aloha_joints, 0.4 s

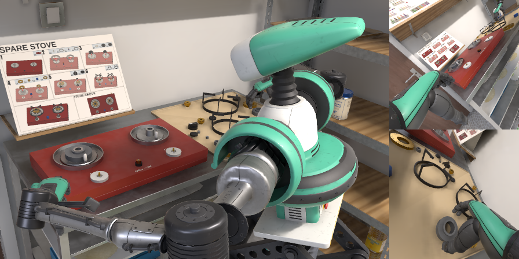R joints 120 106 -109 61 123 -78 -81, 323 -690 45, 1 -1 -100, 84 53 1, 76, tips 15 1 124, 24 92 126, 6 92 125, -10 40 66, -21 39 60. L joints 56 99 -53 99 155 -53 -81, 478 382 120, 23 -32 -92, -52 76 -39, 90, tips 15 6 125, 21 -99 126, 4 -99 125, -12 -100 122, -28 -99 104. Torso joints 177. Base. Camera -115 938 729, 38 -81 -44, -89 -44 5
[0.972, 1.729, -0.933, 1.732, 2.711, -0.923, -1.406, 0.94, 0.015, 0.006, 0.125, 0.021, -0.099, 0.126, 0.004, -0.099, 0.125, -0.012, -0.100, 0.122, -0.028, -0.099, 0.104, 2.092, 1.844, -1.898, 1.068, 2.154, -1.361, -1.420, 0.79, 0.015, 0.001, 0.124, 0.024, 0.092, 0.126, 0.006, 0.092, 0.125, -0.010, 0.040, 0.066, -0.021, 0.039, 0.060, 0.177, 0.000, 0.000, 0.000]

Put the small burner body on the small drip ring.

[0.972, 1.729, -0.933, 1.732, 2.712, -0.924, -1.407, 0.94, 0.015, 0.006, 0.125, 0.021, -0.100, 0.126, 0.004, -0.099, 0.125, -0.012, -0.100, 0.122, -0.028, -0.100, 0.105, 2.090, 1.829, -1.977, 1.040, 2.216, -1.314, -1.461, 0.79, 0.015, 0.002, 0.124, 0.024, 0.093, 0.125, 0.006, 0.093, 0.125, -0.010, 0.040, 0.066, -0.021, 0.039, 0.060, 0.177, 0.000, 0.000, 0.000]
